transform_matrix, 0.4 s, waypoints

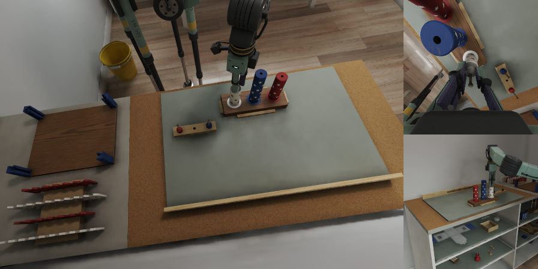R 632 17 151, 0 0 -100, 56 -83 0, 20. Base. Camera 935 -266 682, -37 15 -92, 54 84 -8
matrix: 0.829 0.560 0.002 0.632 0.560 -0.829 -0.002 0.017 0.000 0.002 -1.000 0.151; gripper: 0.020
base: 0.000 0.000 0.000

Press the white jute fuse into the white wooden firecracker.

matrix: 0.828 0.560 0.000 0.632 0.560 -0.828 0.000 0.017 0.001 0.000 -1.000 0.135; gripper: 0.010
